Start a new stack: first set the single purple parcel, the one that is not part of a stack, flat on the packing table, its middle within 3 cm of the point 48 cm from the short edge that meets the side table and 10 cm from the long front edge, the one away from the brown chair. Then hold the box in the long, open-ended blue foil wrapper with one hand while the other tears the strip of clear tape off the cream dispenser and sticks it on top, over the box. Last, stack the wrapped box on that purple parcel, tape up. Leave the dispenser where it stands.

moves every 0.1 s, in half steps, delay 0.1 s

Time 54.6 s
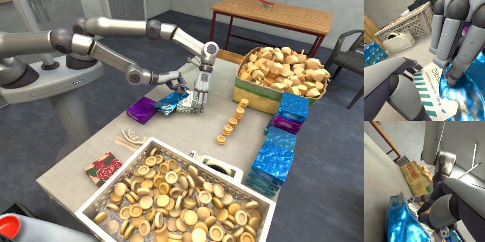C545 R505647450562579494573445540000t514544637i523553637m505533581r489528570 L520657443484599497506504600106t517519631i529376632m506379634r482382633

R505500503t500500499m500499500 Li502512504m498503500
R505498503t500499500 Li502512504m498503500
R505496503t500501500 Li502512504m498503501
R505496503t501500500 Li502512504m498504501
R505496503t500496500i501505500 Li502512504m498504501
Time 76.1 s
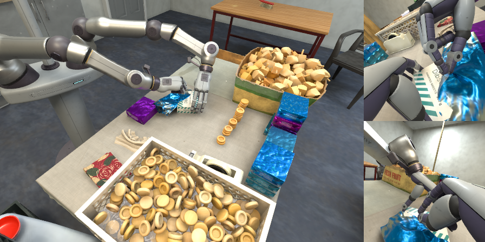C545 R503643446546579541589456485000t517545635i523557636m506533580r489528570 L521657443484599497506504600106t517519631i529376632m505378634r482382633

R447470471492496509500t501506498i500496498 Li504512504m495504501
R435474467489496512500t501508497i500494497 Li504512504m495504501
R423480464488496514500t501510497i499491497 Li504512504m495504501
R417482462487494513500t501512496i499490496 Li504512504m495504501
R415484461485494514500t501513495i499488494 Li504512504m495504501
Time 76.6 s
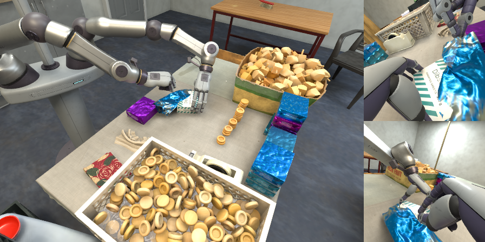C545 R488635438537586536593463491000t517545635i523557636m506533580r489528570 L520657443484599497506504600106t517519631i529376632m506379634r482382633

R413484460487496515500t502515494i499487493 Li504512504m495504501
R412486462487496515500t502516494i499487494 Li504512504m495504501
R415486461487494515500t502515494 Li504512504m495504501
R418488461487494515500 Li504511504m495504501
R421494456487496513500 Li504511504m495504501
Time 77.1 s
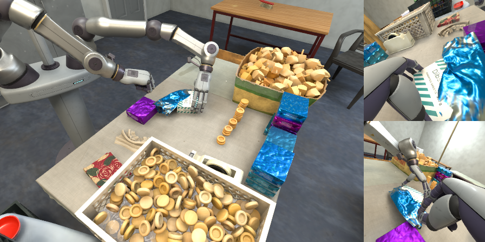C545 R464631427525593526597474500000t517546635i523557636m505533580r489527570 L521657443484599497506504600106t517519631i529376632m506379634r482382633

R426500452487498513500 Lt500495501i504511503m495504500
R433508446489498512500 Li504512503m495504500
R438514445490498510500 Li504511503m495504500
R445520445490500510500 Li504511504m495504501
R451526452492500509500 Li504511504m495504501
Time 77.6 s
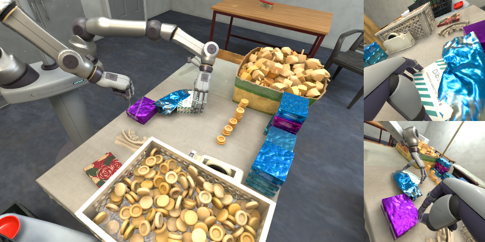C545 R444632413515598516599485504000t516546635i523556636m506533580r489527570 L520657443484599497506504600106t517519631i529377632m506379634r482382633

R463532462494500505500 Li504511504m495504501
R474538475497500505500 Li504511504m495504501
R484540484498500503500 Li504511504m495504501
R491538492 Li504511504m495504501
R498528496 Li504511504m495504501
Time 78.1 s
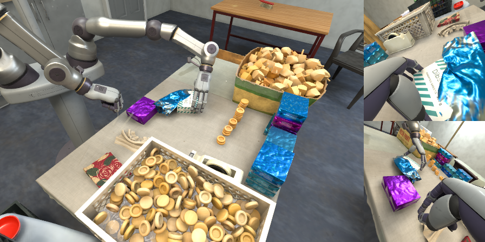C545 R435641403510599511599490504000t516546635i523556636m506533580r489528570 L521657443484599497506504600106t517519631i529376632m505379634r482382633

R499520497 Li504511504m495504501
Li504511504m495504501
R500502500 Lt499494502i504511504m495504501
Li504511504m495504501
Li504511503m495504500
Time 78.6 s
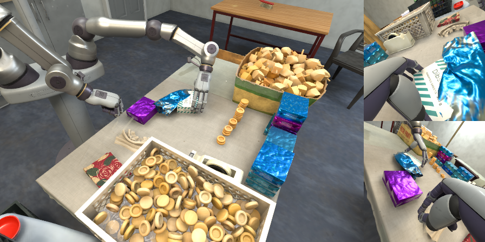C545 R434645402510599510599490505000t516546635i523556636m506533580r489527570 L521657443484599497506504600106t517519631i529376632m505379634r482382633

Li504511503m495504500
Li504511503m495504500
R504500505 Li504511504m495504501
R508502510 Li504511504m495504501
R516504519501500498500 Li504511504m495504501
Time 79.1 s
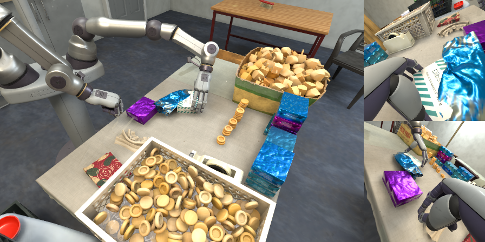C545 R435645403510599510599490504000t516546635i523556636m505533580r489528570 L521657443484599497506504600106t516519632i529376632m505379634r482382633

R523506526 Lt500495501i504511504m495504501
R527506531501500498500 Li504511504m495504501
R527506531504500498500 Li504511504m495504501
R528506529504500498500 Li504512504m495504501
R527506531505500496500 Li504512504m495504501
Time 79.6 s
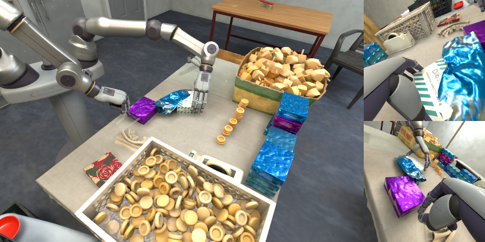C545 R441647410511599512599488504000t516546635i523556636m505533580r489528570 L521657443484599497506504600106t517519631i529376632m505378634r482382633

R526504530507500493500 Li504511504m495504501
R525506527508500491500t504515494i499486493 Li504511504m495504501
R526504525508500491500 Li504511503m495504500
R525504527511500491500 Li504511503m495504500
R527502528512500489500 Li504511503m495504500
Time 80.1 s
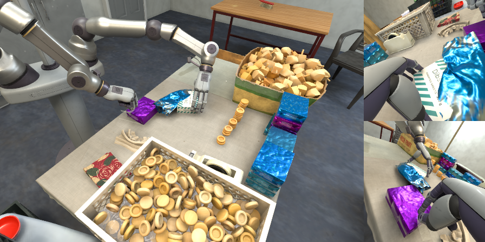C545 R448648418516597518598483503000t517546635i523556636m506533580r489527570 L521657443484599497506504600106t517519631i529376632m505379634r482382633

R528502529512500489500 Li504511504m495504501
R528498529510500490500 Li504511504m495504501
R527496528510500490500 Li504511504m495504501
R528490529511500491500 Li504511504m495504501
R530482530510500492500 Li504511504m495504501
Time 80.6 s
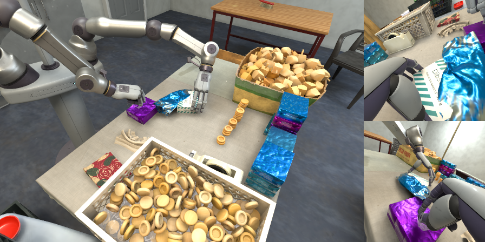C545 R456648426526592528596473501000t517546635i523556636m506533580r489528570 L521657443484599497506504600106t517519631i529376632m505379634r482382633

R533474533507500493500t503510497i499491496 Li504511504m495504501
R536472532506500495500t502504499i499497499 Li504511504m495504501
R545478523505502496500 Li504511504m495504501
R556482517503504495500 Li504511504m495504501
R565490508503506495500t502506498i499495498 Li504511504m495504501
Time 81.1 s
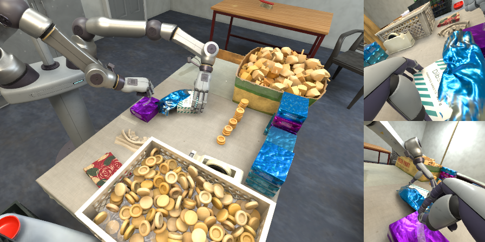C545 R467641434531589534595468499000t517545635i523557636m505533580r489528570 L521657443484599497506504600106t517519631i529376632m506378634r482382633

R574494505502508497500t502507498i499494498 Li504511504m495504501
R575498503502508497500t502508498i499493497 Li504512503m495504500
R574498505502508497500t502510497i499491496 Li504512503m495504500
R564504510503508495500t503512496i499489495 Li504511503m495504500
R552508516505506493500t503514494i499488494 Li504511504m495504501
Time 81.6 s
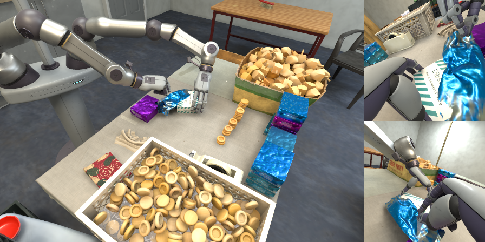C545 R486640436535587535594465492000t517545636i523557636m505533580r489527570 L521657443484599497506504600106t517519631i529377632m506379634r482382633

R543514522505504493500t503516493i499486493 Li504511504m495504501
R538516526505502493500t503516494 Li504511504m495504501
R532518527505502493500 Li504511504m495504501
R529518525507502493500t503514495i499488494 Li504511504m495504501
R527514524506502492500t503511496i499491496 Li504511504m495504501
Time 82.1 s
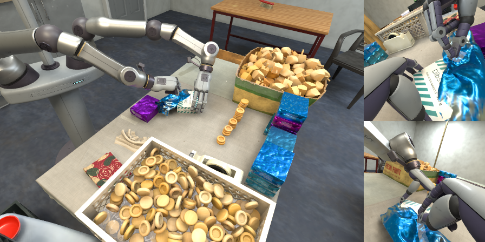C545 R498643442540584537591461488000t517546635i523556636m505533580r489528570 L521657443484599497506504600106t517519631i529376632m506379634r482382633

R524514519505502493500t503512496i499490496 Li504511504m495504501
R520512516505502493500 Li504511504m495504501
R519512515506502495500i499489495 Li504511504m495504501
R519510515503502495500t503513495i499488494 Li504511504m495504501
R515510513503502495500t503514495 Li504511504m495504501
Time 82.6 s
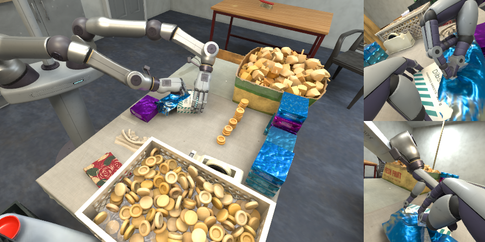C545 R504647448546579541589457484000t517546636i523556636m506533580r489527570 L521657443484599497506504600106t517519631i529376632m506378634r482382633

R512508511 Li504511503m495504500
R508506506502500497500 Lt501495501i504511503m495504500
Li504511503m495504500
Li504511504m495504501
Li504511504m495504501
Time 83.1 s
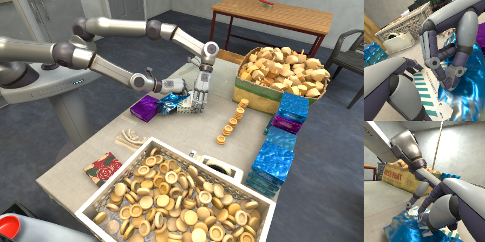C545 R507648450548577542587454483000t517546635i523557636m506533580r489527570 L521657443484599497506504600106t517519631i529377632m505379634r482382633

Lt500495501i504511504m495504501
R500502500 Li504511504m495504501
R500504500 Li504511504m495504501
R500508500 Li504511504m495504501
R500510500 Li504511504m495504501
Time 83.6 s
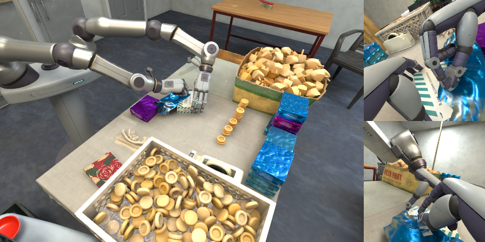C545 R507648450548577542587454483000t517546635i523557636m505533580r489528570 L521657443484599497506504600106t517519631i529376632m506379634r482382633

R500512500t504515494i499484493 Li504511504m495504501
Li504511504m495504501
Li504511504m495504501
Ri499483492 Li504511504m495504501
Li504511504m495504501
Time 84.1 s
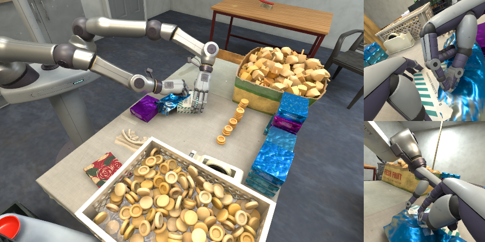C545 R507649450549576542587454483000t517547635i523558637m505533580r489528570 L521657443484599497506504600106t517519631i529376632m506379634r482382633

Rt503511496i499486494 Li504511504m495504501
R502506501t501504499i500495498m500500499 Li504511503m495504500
R503506499t500499500i500501500m500501500 Li504511503m495504500
R504504498t500499500m500500499 Li504511503m495504500
R504502498t500499500i500499500m500500499 Lt500494502i504511504m495504501
R505498496i500499499 Li504510504m495504501
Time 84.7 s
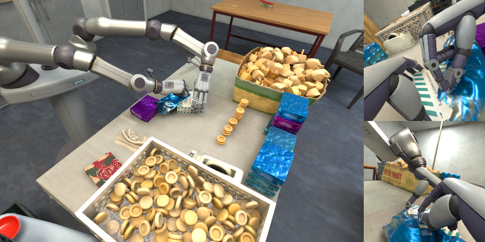C545 R507649450548577542587454483000t517547635i523560638m505533581r489528570 L521657443484599497506504600106t517519631i529377632m505379634r482382633

Rt499497500i500501499 Li504510504m495504501
R503498495t499489501i501508500m500500503r500500505 Li504511504m495504501
R504496498t499492501i501505500m500501504r500501509 Li504512504m495504501
R504496498t499486501i501510500m500499509r500501510 Li504512504m495504501
R504498498t499485501i501512500m500502513r500502510 Li504512504m495505501
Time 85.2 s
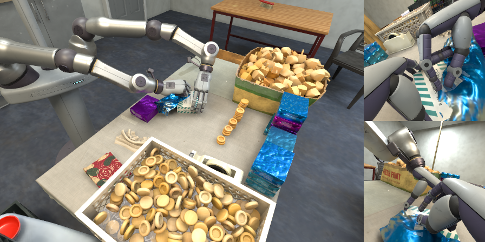C545 R508649449548577542587455483000t517540636i524565637m506533582r489528575 L521657443484599497506504600106t517518632i529376632m506378634r482382633

R503498495t499490501i501512500m500502512r500502508 Li504511504m495505501
R502498497t499493501i501509500m500503508r500502506 Li504511504m495504501
Rt499497501i501508501m500502505r500501504 Lt501495501i504511504m495504501
Rt500505500i500496500m500501501r500500501 Li504512504m495504501
Rt500513497i499486498m500498496r500499496 Li504512504m495505501
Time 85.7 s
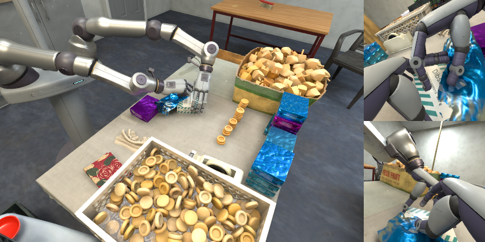C545 R509648448548577542587454483011t517530636i525578637m506536597r489530587 L521657443484599497506504600106t516518632i529376632m505378634r482382633

Rt501520495i498478495m500498495 Li504512504m495505501
Rt501513496i499487496m500498495r500499495 Li504511503m495504500
Rt499488503i501508503m500502504r500501504 Li504511503m495504500
Rt497483504i501515505m500502504 Li504511503m495504500
Rt498485503i502515505 Lt500495501i504511504m495504501
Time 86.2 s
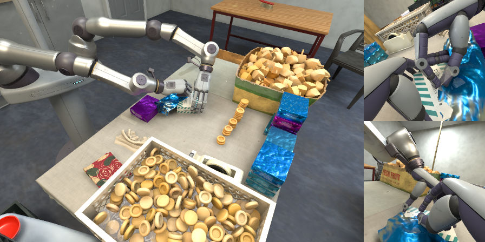C545 R509648448548577542587454483000t519543634i524563635m505535594r489529583 L521657443484599497506504600106t517519631i529376632m506379634r482382633

Rt499495501i501509502m500500502 Li504511504m495504501
Rt499497500m500500501 Li504511504m495504501
Ri500502500 Li504511504m495504501
Rt499497500i500499499 Lt499495501i504511504m495504501
Ri500498500 Li504511504m495504501
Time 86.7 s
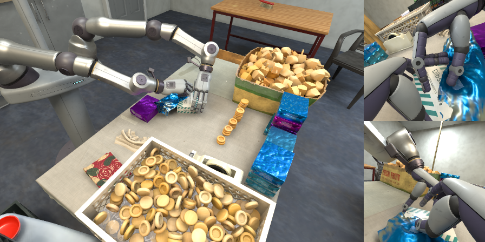C545 R509648448548577542587454483010t517531636i525579640m506536598r489530588 L521657443484599497506504600106t517519631i529376632m505379634r482382633

Ri500497500 Li504511504m495504501
Rt499496501i499497500 Li504511504m495504501
Ri500496499 Li504511504m495504501
Li504511504m495504501
Ri500497499 Li504511504m495504501
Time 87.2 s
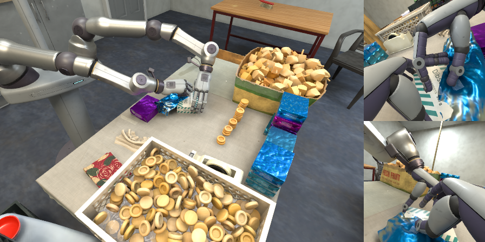C545 R509648448548577542587454483009t517530636i525575639m506537599r489530588 L521657443484599497506504600106t517519631i529376632m506379634r482382633

Ri500498499 Li504511504m495504501
Rt499496501 Li505511503m495504500
Li505511503m495504500
Rt499496501 Li505511503m495504500
Rt499496501 Li505511504m495504501
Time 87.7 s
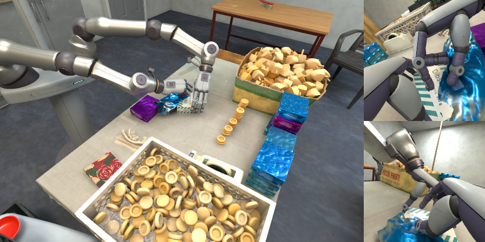C545 R509648448548577542587454483008t517530637i524572638m505537599r489530588 L521657443484599497506504600106t517519631i529376632m505379634r482382633

R500502500 Li505510504m495504501
R500496500 Li505510504m495504501
R500490500 Li505511504m495504501
R499480502t499496500 Li505511504m495504501
R497474501t500499500i500501501 Li505511504m495504501
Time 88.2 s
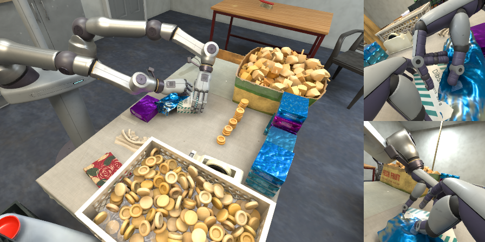C545 R509647448548577542587455483010t516527638i524572638m505537599r489530588 L521657443484599497506504600106t517519631i529376632m505379634r482382633

R497476501t500502499 Li505511504m495504501
R498484499t501503499 Li505511504m495504501
Li505511504m495504501
Rt500502500 Li505511504m495504501
Rt500501500 Li505511503m495504500
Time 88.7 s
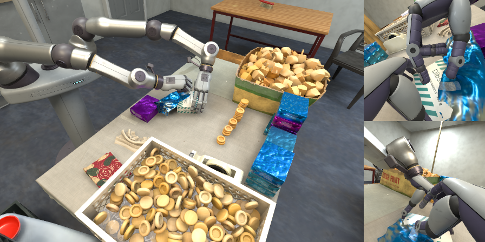C545 R509642448549577542587454483010t517528637i524573639m506537599r489530588 L521657443484599497506504600106t517519631i529376632m505379634r482382633

Li505511503m495504500
R500498500 Li505511503m495504500
R497494501i500500499 Li505510504m495504501
R497488501 Li505510504m495504501
R494478501 Li505511504m495504501
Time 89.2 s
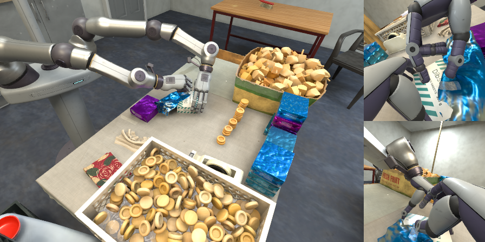C545 R508642448548577542587454483009t517529637i524573638m505537599r489530588 L521657443484599497506504600106t517519631i529376632m506379634r482382633

R493470500t500503500i500501500 Li505511504m495504501
R493468500498498499500t500504500i500502500 Li505511504m495504501
R492474497494496498500t500504500 Li505511504m495504501
R492482497486490493500t499500500i500500501 Li505511504m495504501
R492490497479484488500t500504499i499494499m500499498r500500499 Li505511504m495504501
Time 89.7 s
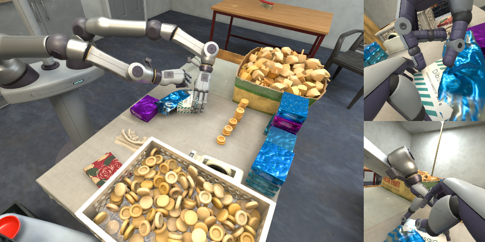C545 R507635448549577541587453485006t517533637i525575638m506537599r489530588 L521657443484599497506504600106t517519631i529376632m506379634r482382633

R495496494476480486500t501510497i499487497m500498495r500499495 Li505511504m495504501
R493498495476480486500t502517495i499482494m500498495 Li505511504m495504501
R493500495474480485500t501514495m500498495r500499495 Li505511503m495504500
R492498494473480484500t500508498i499494498m500498495r500499495 Li505511503m495504500
R493500493474478485500t499504499i500500501m500498495r500499495 Li505511503m495504500
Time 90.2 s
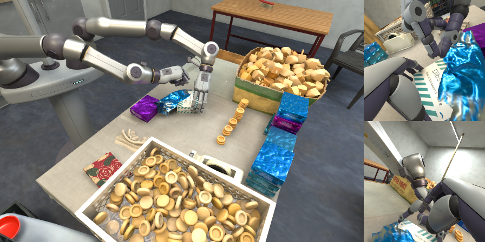C545 R505633447552579532581442511000t518545633i523558633m505535594r489529583 L521657443484599497506504600106t517519631i529376632m506379634r482382633

R493498495474478485500t500505499i500497500m500498495r500499495 Li505510504m495504501
R493500495475480487500t500506498i500496499m500498495r500499495 Li505510504m495504501
R493498495477482487500t500505498i500497498m500498495r500499495 Li505510504m495504501
R493500495482486490500t500505499i500497499m500499495r500500495 Li505511504m495504501
R497500498490490493500t499502500i500500501m500499495r500500495 Li505511504m495504501
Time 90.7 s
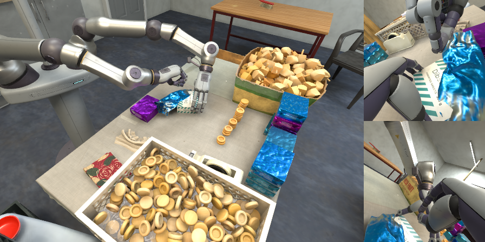C545 R504633445558578523567438540000t518545634i523558634m506534590r489528575 L521657443484599497506504600106t517519631i529376632m506379634r482382633

Rt499501501i500500501m500499495 Li505511504m495504501
Rt499499501i500501501m500499495 Li505511504m495504501
R499500502500500500500t499499501i500502501m500499495r500500501 Li505511504m495504501
Rt499498501i500504502m500499497r500501503 Li505511504m495504501
Rt499491502i501508503m500503514r500503518 Li505511503m495504500
